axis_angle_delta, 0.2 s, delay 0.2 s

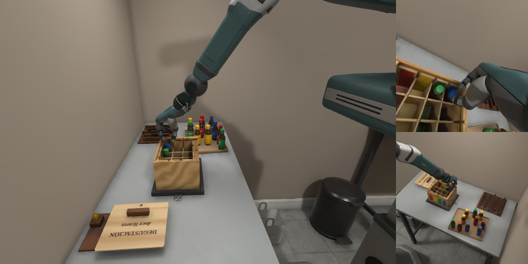R 324 618 931, 0 0 -100, 41 91 0, 11, tips 15 28 124, 16 65 125, 6 44 70. Base. Camera -320 537 1254, 91 -5 -42, -6 -100 -1

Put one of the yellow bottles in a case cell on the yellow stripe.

position: 0.2 -0.2 1.3; rotation: -0.05 0.02 -1.00 0.5; gripper: 1.4; thumb: 0.0 -0.2 0.0; index: -0.1 0.3 0.0; middle: 0.0 0.0 0.3
